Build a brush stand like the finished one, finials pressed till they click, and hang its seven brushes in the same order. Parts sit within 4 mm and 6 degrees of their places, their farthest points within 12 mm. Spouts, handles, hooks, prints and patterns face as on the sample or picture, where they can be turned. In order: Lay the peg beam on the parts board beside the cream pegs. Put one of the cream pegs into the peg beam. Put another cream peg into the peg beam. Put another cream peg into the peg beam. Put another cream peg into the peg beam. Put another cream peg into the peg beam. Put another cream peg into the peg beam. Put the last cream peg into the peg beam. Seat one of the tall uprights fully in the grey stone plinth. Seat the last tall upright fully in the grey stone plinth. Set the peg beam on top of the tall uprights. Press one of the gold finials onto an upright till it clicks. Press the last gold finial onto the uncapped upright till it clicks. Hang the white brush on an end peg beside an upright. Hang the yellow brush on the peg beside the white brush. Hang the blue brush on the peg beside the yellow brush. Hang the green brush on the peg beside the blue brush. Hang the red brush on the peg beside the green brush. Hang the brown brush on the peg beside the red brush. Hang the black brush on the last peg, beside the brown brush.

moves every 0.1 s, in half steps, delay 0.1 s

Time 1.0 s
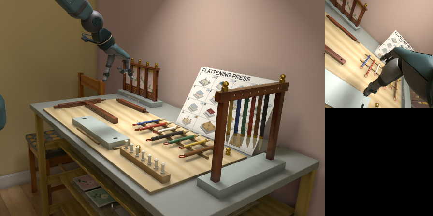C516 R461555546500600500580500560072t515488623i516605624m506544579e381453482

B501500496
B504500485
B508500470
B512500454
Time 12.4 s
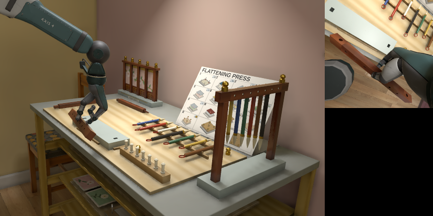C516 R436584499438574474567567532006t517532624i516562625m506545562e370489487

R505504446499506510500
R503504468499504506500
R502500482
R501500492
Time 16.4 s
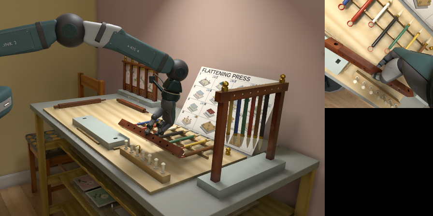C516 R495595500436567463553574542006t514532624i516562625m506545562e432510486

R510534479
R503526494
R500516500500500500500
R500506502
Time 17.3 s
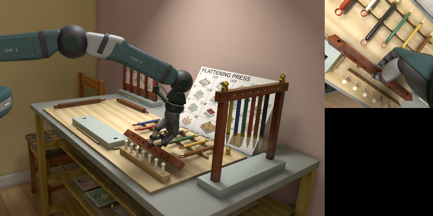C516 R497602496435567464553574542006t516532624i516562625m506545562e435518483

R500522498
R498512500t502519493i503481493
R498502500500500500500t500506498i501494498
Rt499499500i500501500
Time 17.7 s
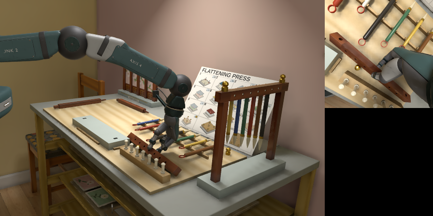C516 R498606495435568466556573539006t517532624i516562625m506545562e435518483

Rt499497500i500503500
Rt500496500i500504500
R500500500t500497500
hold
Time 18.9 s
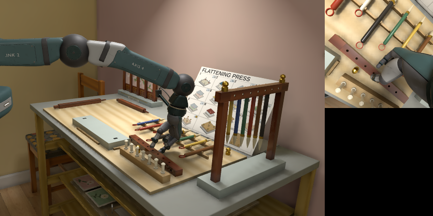C516 R500606497436568465556573540014t516527624i516568625m506545562e436525484

Ri500500501m500499508
Rt499499500m500499507
Rm500498504
Rm500500502
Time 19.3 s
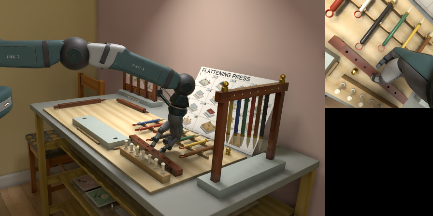C516 R501606498436568465556573540015t516526624i516568626m506543570e436527484

R500498500i500500499m500500502
R504486502
R506470505500500498500m500501502
R498460504501502490500
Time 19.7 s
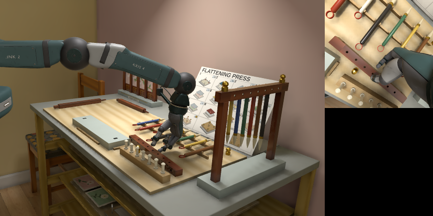C516 R501604498436568465556573540014t515526624i516568625m506543573e436527484

R488454503504506480500
R476454500505510472500t500504500i499497500
R464464496508514465500
R452474493508516459500i500497500
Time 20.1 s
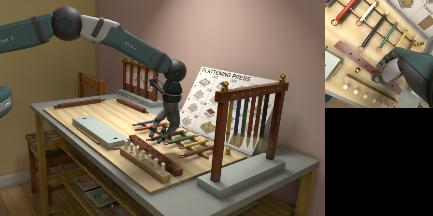C516 R499595499445578470568562538013t515527624i515567625m507543574e431505483

R441478490511518455500t500505499i501494499
R433480487515520449500t500499500i501500500
R427482487518522446500t501506499i501493499m500500499
R425484486520520446500t500498501i500502501m500500501
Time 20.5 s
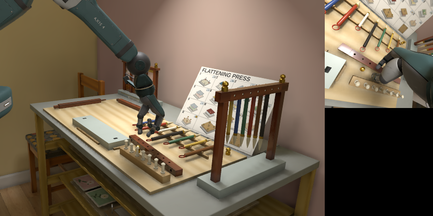C516 R488591497473595484589531532008t515531624i516563625m507543574e415477480

R431488489519518452500t500505499i500495499m500500499
R441494490518516458500t500497501i499503501m500500501
R456506494515512469500t500498501
R474520495510506481500
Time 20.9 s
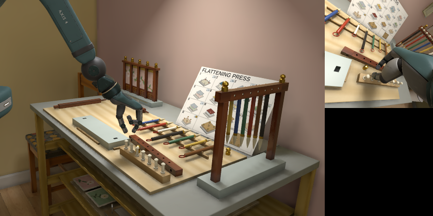C516 R476589496505600499597495522006t515532624i516562625m507543574e400464477

R490526499
R498522500
R500512500500500500500
R500506500
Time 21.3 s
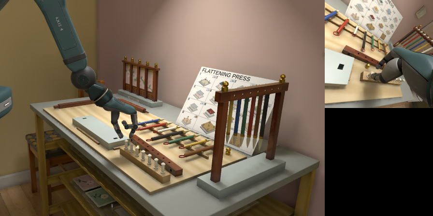C516 R474593495510599502597490520009t515530625i515564626m507543574e402465477

hold
hold
R500502500
R500512500
R500524500
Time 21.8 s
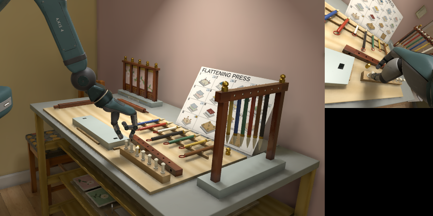C516 R474594495510599502597489520009t515530625i515564626m507543574e403466477

R500536500
R500542500t500506500i501494500
R500530500
R500516500t500506500i501493500
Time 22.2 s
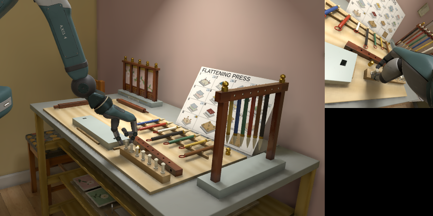C516 R474601495510599502597490520007t515531625i516563626m507543574e408470478

Rt500506500i501494500
Rt499505500i500494500
Rt500503498i500496498
Rt501508497i501491496m500500498
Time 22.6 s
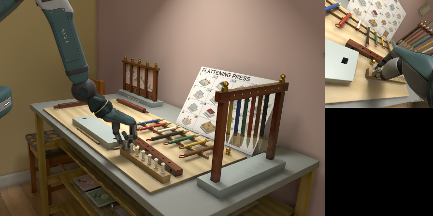C516 R474602495510599502597489520000t515536625i516557627m507543574e409471478

Rt502513495i503487494m500500497
Rt502514495i502487495m500500497
Rm500500497
Rt501512496i501490496m500500497
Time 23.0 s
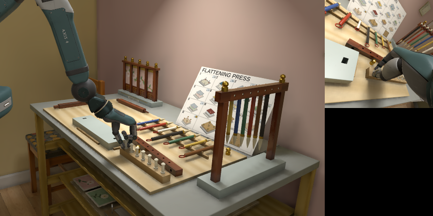C516 R474603495510599502597490520000t515537624i517555625m507544572e409471478

R500498500t501506498i501494498m500500497
R500486500m500500497
R500470500m500500497
R503446506500498500500i501494498m500500497
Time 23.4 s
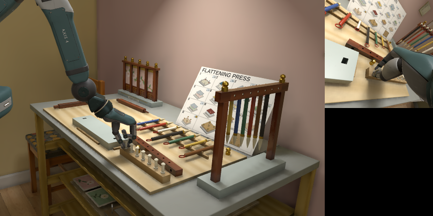C516 R474602495510599502597490520000t515537624i516556625m507544568e409471478

R508434521498494502500
R524454557498486504500
R537484588495480506500
R543506595495480506500
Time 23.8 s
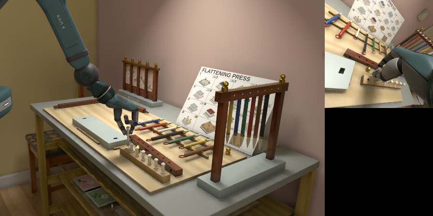C516 R476591500509600501596491525000t515537624i516556625m507544566e401465479

R536510582498482504500t501508498i501493498m500501499
R521516554498488502500t501509497i501491497
R509522531t502510497i502490497m500501498
R503522512t501506498i501494498
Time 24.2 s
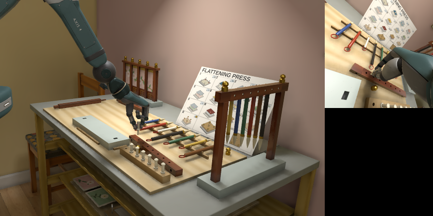C516 R483593517506600499593495537000t515537624i516556626m507545565e406470486

R502514504
R500508500m500500501
hold
hold
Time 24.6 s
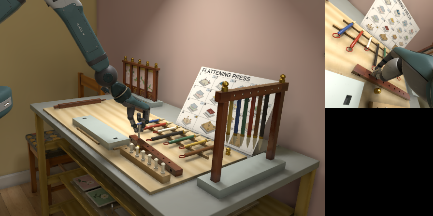C516 R484596518506600500593495537000t515536624i516556626m507545564e408473487

hold
R498506500502502498500
R498512502504504498500t501505499i501495499m500499501
R498514502m500499502
R500512500
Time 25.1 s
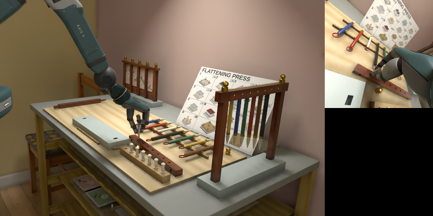C516 R483598518507600501593494536000t515537624i516556626m507545565e409473487

R500510500
R500510500i500495498m500500501
R498510500
Rt501506498i501494498
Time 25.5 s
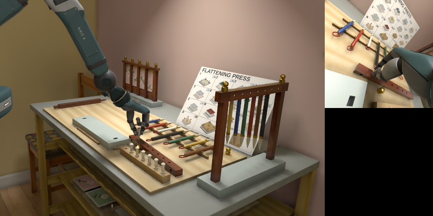C516 R483599518507600501593493535000t515537624i516556626m507544567e410475488

Rt501507498m500500499
Ri501493498m500500498
Rt501508498i501491497
Rm500501498
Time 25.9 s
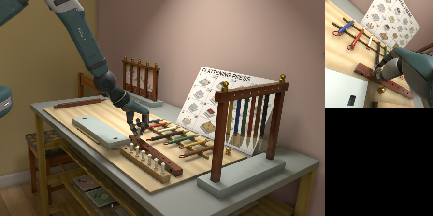C516 R483600518507600501593493535000t515537624i516556626m507544566e410475488

R500504500m500501498
R500512498t501509497m500501498
R498520498500502500500
R498524498502502500500
R498526498
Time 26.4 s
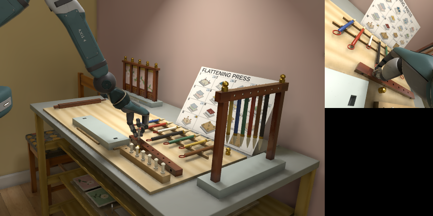C516 R483601518507600502593493535000t515537624i516556626m507545563e411476488

R498526498502502502500
R496526498502502502500
R498528498
hold
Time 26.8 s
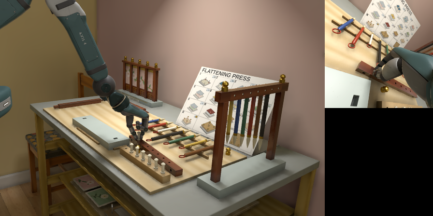C516 R483603518507600503594492533000t515538624i516556626m507545563e413477489

hold
R498514498t501504499i501495498
R498502500500500500500t501500500i500499500
R500500500t500497500i500502500
Rt500495500i499504500
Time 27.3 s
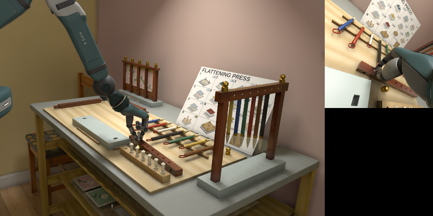C516 R483603518506600503594493533000t514538624i516558626m507545563e412477488

R500500498t500492500i499508499m500500502
Rt500491501m500497504
R500498500t501493501i500503500m500499504
Rt501498501m499499507
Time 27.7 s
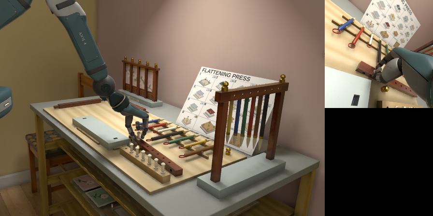C516 R483603518507600503594493533008t514531624i515564625m507545565e412477488

Ri500499500
Rt500501500m500500505
R500492500t500501500m500500502
R500478500m500500502
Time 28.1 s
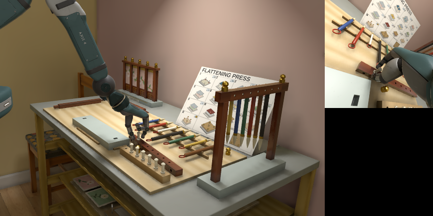C516 R483603518507600503594493533010t515529625i515564626m506543572e412477488

R497460486500502500500
R496448463500506498500
R493448433500512498500
R488462404500518498500
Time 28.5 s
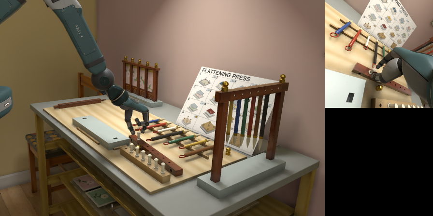C516 R482596515508600503595492532009t515529625i515564625m506543574e408472485

R485478392500520498500
R486488398500520498500
R490500421498516498500
R495514449
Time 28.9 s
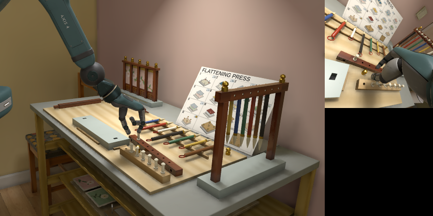C516 R480590495510599502598490518009t515529625i515564625m506543574e402465476

R499522474498504500500
R499520490
R500512496
R500506498
